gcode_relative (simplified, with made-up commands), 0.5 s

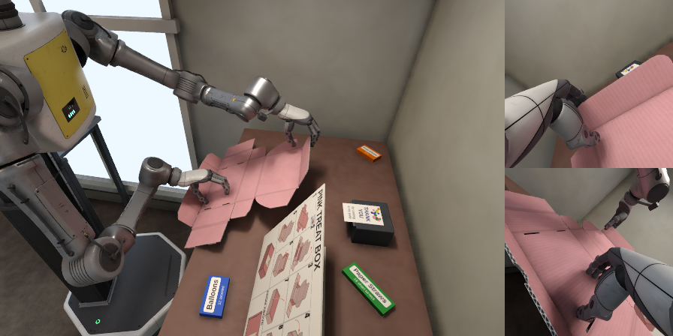R 470 -21 803, 47 -14 -87, 88 18 44, 68, tips 12 10 134, 25 94 135, 6 93 135, -11 94 131. L 785 38 966, 20 -4 -98, -96 20 -21, 45, tips 14 -21 134, 25 -81 135, 6 -81 135, -11 -82 131. Base. Camera 553 -761 1551, 5 76 -65, 100 -8 -1

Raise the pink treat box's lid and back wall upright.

T1 G91 G1 X0.0 Y0.0 Z0.0 A0.0 B0.0 C0.0 S65.0
T1 M100 (thumb) 0.0 -1.1 -0.2
T2 G91 G1 X-1.5 Y47.0 Z-9.7 A2.8 B16.1 C4.0 S44.9
